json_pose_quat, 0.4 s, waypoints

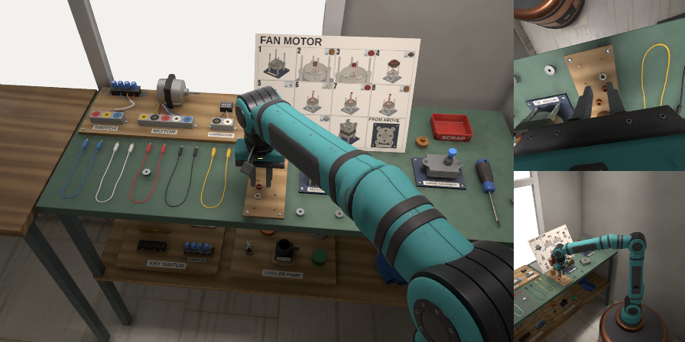R 394 488 67, 0 -1 -100, -41 91 -1, 26. Camera -212 151 882, 58 33 -75, 49 -87 -1
{"arm": {"position": [0.394, 0.488, 0.067], "rotation": [0.000, -0.209, 0.978, -0.003], "gripper": 0.026}}

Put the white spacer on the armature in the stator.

{"arm": {"position": [0.386, 0.493, 0.023], "rotation": [-0.001, -0.208, 0.978, -0.001]}}
